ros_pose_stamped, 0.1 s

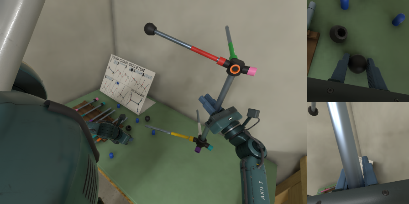R 560 -21 380, 19 95 26, 98 -20 2, 18. L 401 246 22, 60 11 -79, 18 -98 0, 34. Base. Camera 121 -186 677, 57 55 -61, 74 -67 8
right_pose: {position: {x: 0.5604, y: -0.0207, z: 0.3803}, orientation: {x: -0.468, y: -0.389, z: -0.618, w: 0.498}}
right_gripper: {position: 0.0182}
left_pose: {position: {x: 0.4013, y: 0.2461, z: 0.0219}, orientation: {x: -0.944, y: -0.083, z: -0.319, w: 0.030}}
left_gripper: {position: 0.0343}
base: {forward: 0.0000, left: 0.0000, turn_left: 0.000}

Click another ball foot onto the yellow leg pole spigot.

right_pose: {position: {x: 0.5600, y: -0.0204, z: 0.3810}, orientation: {x: -0.467, y: -0.388, z: -0.619, w: 0.498}}
right_gripper: {position: 0.0003}
left_pose: {position: {x: 0.4034, y: 0.2455, z: 0.0460}, orientation: {x: -0.943, y: -0.087, z: -0.321, w: 0.023}}
left_gripper: {position: 0.0000}
base: {forward: -0.0001, left: 0.0000, turn_left: 0.000}
